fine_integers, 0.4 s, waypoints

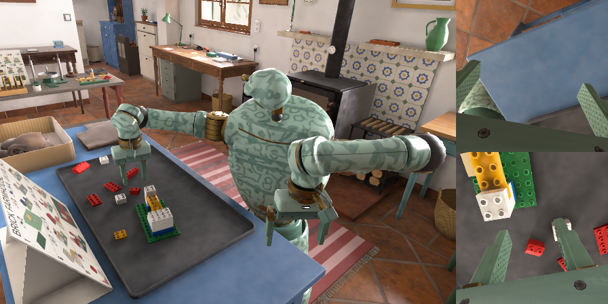R 493 -354 121, 0 0 -100, 85 -53 0, 49. L 568 196 182, 1 0 -100, 53 -85 1, 110. Base. Camera 1105 281 664, -80 -39 -46, -46 89 4
49305,-35440,12054,-27483,-15190,-52,4933,56759,19627,18223,30105,8718,136,11000,0,0,0

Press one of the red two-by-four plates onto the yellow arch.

53826,-50153,5760,-26169,-17405,-120,4933,56764,19611,18231,30108,8718,135,11000,-3,-7,2
